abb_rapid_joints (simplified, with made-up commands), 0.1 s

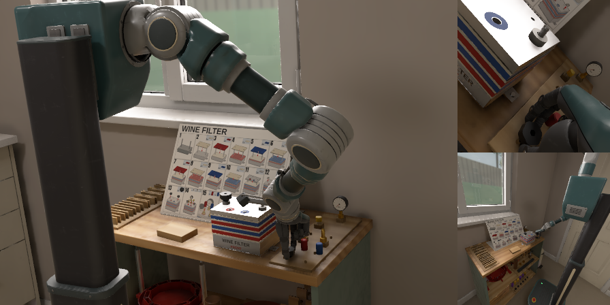R joints -3 56 -46 97 -1 -30 63, 379 -272 27, 0 0 -100, 100 9 0, 28, tips 15 24 125, 24 67 126, 6 67 126, -10 41 66, -21 39 60. Torso joints 876. Base. Camera -971 -699 701, 89 38 -27, 37 -93 -7
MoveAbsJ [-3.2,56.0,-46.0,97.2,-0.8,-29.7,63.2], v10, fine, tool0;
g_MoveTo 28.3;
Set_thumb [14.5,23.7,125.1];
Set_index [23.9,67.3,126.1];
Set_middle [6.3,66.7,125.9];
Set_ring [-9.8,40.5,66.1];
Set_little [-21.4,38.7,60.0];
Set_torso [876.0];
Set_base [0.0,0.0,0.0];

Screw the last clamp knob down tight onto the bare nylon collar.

g_MoveTo 12.3;
Set_thumb [15.6,33.8,123.1];
Set_index [23.4,61.7,124.6];
Set_middle [6.3,64.2,124.4];
Set_ring [-9.9,40.6,65.5];
Set_little [-21.3,39.2,59.0];
Set_base [-0.1,0.0,0.0];
